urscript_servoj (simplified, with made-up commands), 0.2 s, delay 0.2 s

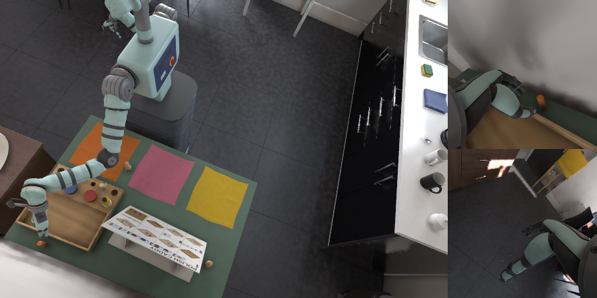R joints 10 13 2 131 65 -139 62, 378 -252 921, -16 0 -99, 99 0 -16, 81, tips 13 -10 103, 18 89 104, 3 90 105. L joints -13 48 58 76 35 -103 129, 97 840 941, 24 34 -91, 83 -56 1, 36, tips 13 -15 105, 18 -64 106, 3 -64 105. Torso joints 297. Base. Camera -451 820 2214, -2 -45 -89, -93 -33 19
right: servoj([0.1708, 0.2270, 0.0351, 2.2918, 1.1332, -2.4183, 1.0899])
right: rq_move(0)
right: set_thumb([0.013, -0.010, 0.103])
right: set_index([0.018, 0.089, 0.104])
right: set_middle([0.003, 0.090, 0.105])
left: servoj([-0.2224, 0.8351, 1.0045, 1.3217, 0.6059, -1.7947, 2.2576])
left: rq_move(141)
left: set_thumb([0.013, -0.015, 0.105])
left: set_index([0.018, -0.064, 0.106])
left: set_middle([0.003, -0.064, 0.105])
set_torso([0.297])
set_base([0.000, 0.000, 0.0000])

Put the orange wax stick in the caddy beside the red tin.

right: servoj([0.1710, 0.2272, 0.0369, 2.2927, 1.1354, -2.4199, 1.0904])
left: servoj([-0.1092, 0.9529, 0.9063, 0.9650, 0.4846, -1.6012, 2.2927])
left: rq_move(142)
left: set_index([0.017, -0.063, 0.106])
left: set_middle([0.004, -0.063, 0.106])
set_base([0.000, 0.000, -0.0001])
